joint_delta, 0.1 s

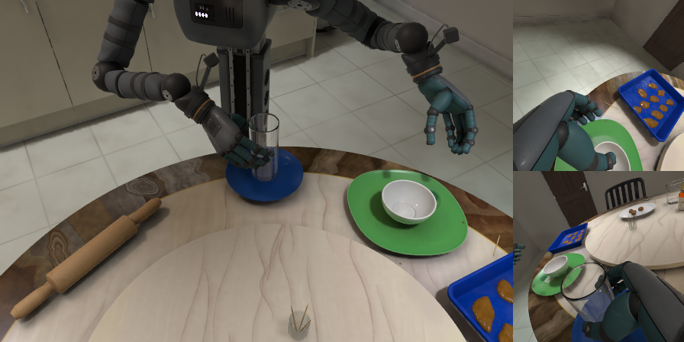R joints 29 20 -61 115 -137 46 -117, 311 168 105, -37 74 -56, 90 44 0, 54, tips 15 13 124, 21 82 125, 3 83 125, -13 80 121, -28 78 109. L joints -44 34 66 131 36 -77 114, 275 533 163, 79 3 -61, 27 -91 31, 60, tips 15 -9 124, 21 -84 126, 4 -84 125, -13 -84 122, -28 -87 109. Torso joints 673. Camera 1016 344 745, -68 -19 -71, -27 96 0

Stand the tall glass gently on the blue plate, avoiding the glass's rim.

R499501499498500497499486t502530494i500483498m501491499r500496499l500500500 L500500500500500500500501t500500500i500500500m500500500r500500500l500500500
